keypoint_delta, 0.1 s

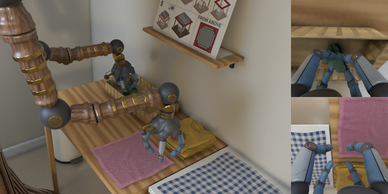R 115 889 1039, 0 100 0, 16 0 99, 69, tips 0 -44 179, 44 0 179, 0 44 179, -44 0 179. L -62 946 1669, 21 96 17, -97 19 13, 18, tips 0 12 178, 23 -3 174, -1 -26 175, -13 -4 179. Base. Camera 998, 3 52 86, 100 -5 0

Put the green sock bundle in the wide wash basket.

R500500500501500504500500496t500500500i500500500m500500500r501500500 L494510509515498497486504501t500471479i471503480m501534478r545505463 B500500500
